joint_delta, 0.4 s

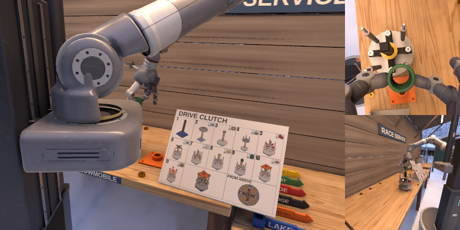R joints -17 58 76 111 -67 57 46, 141 542 267, -29 23 -93, 62 79 0, 38, tips 0 -34 158, 30 94 176, 0 27 161, -30 98 175. Torso joints 874. Base. Camera 172 -490 496, 12 96 -27, 99 -11 5

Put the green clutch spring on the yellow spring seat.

R419530506478490540415485t500508497i500500500m500488496r500500500 B500500500
